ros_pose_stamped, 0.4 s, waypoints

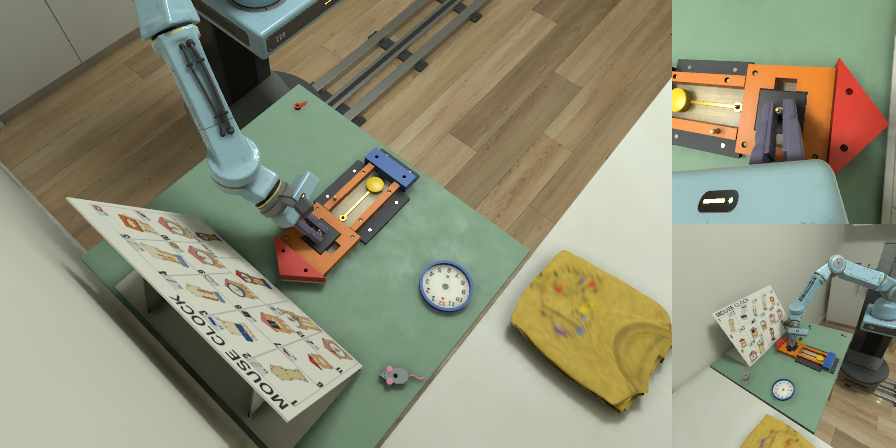R 633 -397 802, 75 21 -63, 27 -96 0, 8. Base. Camera 917 -676 1610, -30 35 -89, 74 67 1
pose: {position: {x: 0.6334, y: -0.3972, z: 0.8024}, orientation: {x: -0.895, y: -0.122, z: -0.425, w: 0.060}}
gripper: {position: 0.0078}
base: {forward: 0.0000, left: 0.0000, turn_left: 0.000}

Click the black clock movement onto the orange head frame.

pose: {position: {x: 0.6337, y: -0.3986, z: 0.7885}, orientation: {x: -0.896, y: -0.122, z: -0.423, w: 0.059}}
gripper: {position: 0.0000}
base: {forward: 0.0000, left: -0.0001, turn_left: 0.000}
